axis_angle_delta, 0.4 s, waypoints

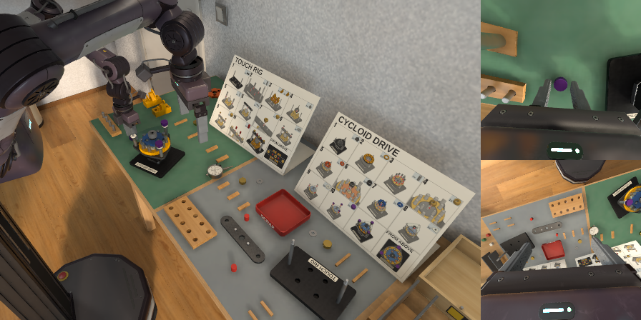R 485 -241 399, 0 0 -100, 0 100 0, 110. L 387 277 27, 1 0 -100, 33 -95 0, 35. Base. Camera 300 -854 869, 33 65 -68, 89 -45 0

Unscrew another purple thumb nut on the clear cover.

right position: -0.1 0.0 0.0
left position: 0.1 -0.8 9.0
base: 0.0 0.0 0.0
